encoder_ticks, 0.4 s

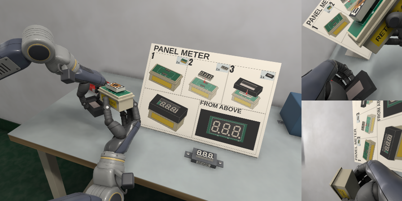R joints -78 54 110 60 86 -75 -25, 497 163 189, 5 67 74, 100 -3 -3, 35, tips 16 22 124, 21 72 125, 4 72 125, -13 72 122, -28 68 109. L joints 68 55 -72 108 40 -79 16, 506 297 106, 5 12 -99, -99 12 -3, 42, tips 15 -18 124, 21 -75 125, 4 -75 126, -12 -70 122, -28 -71 109. Torso joints 534. Base. Camera 265 -189 442, 61 60 -52, 73 -69 6
1162,2665,3301,2726,3030,1197,1763,35,16,22,124,21,72,125,4,72,125,-13,72,122,-28,68,109,2819,2672,1225,3280,2506,1144,2231,42,15,-18,124,21,-75,125,4,-75,126,-12,-70,122,-28,-71,109,534,0,0,2048

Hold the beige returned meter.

1162,2666,3300,2727,3030,1198,1763,21,19,64,106,20,47,117,4,58,121,-12,66,120,-28,68,109,2891,2562,1103,3259,2388,1251,2202,27,17,-41,118,20,-62,122,4,-67,124,-12,-68,121,-28,-71,109,534,0,0,2048
